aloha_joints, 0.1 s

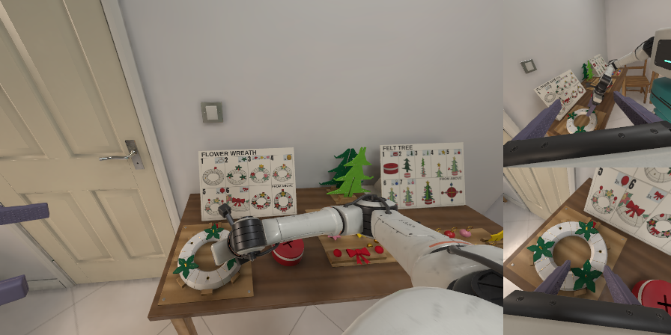R joints 49 49 -70 124 -149 87 76, 472 -206 847, 51 -7 -86, -13 -99 0, 81. L joints 42 36 -9 107 -68 86 -38, 437 97 1164, 3 -96 -28, -100 -2 -3, 128. Torso joints 371. Base. Head -36 30. Camera 143 -53 1365, 70 -51 -50, -59 -81 0
[0.738, 0.620, -0.148, 1.860, -1.193, 1.496, -0.663, 1.00, 0.850, 0.854, -1.219, 2.165, -2.592, 1.514, 1.335, 0.63, 0.371, 0.000, 0.000, 0.000, -0.627, 0.525]

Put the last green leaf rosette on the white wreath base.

[0.738, 0.620, -0.148, 1.860, -1.193, 1.496, -0.663, 1.00, 0.846, 0.854, -1.220, 2.162, -2.596, 1.509, 1.336, 0.61, 0.371, 0.000, 0.000, 0.000, -0.625, 0.526]
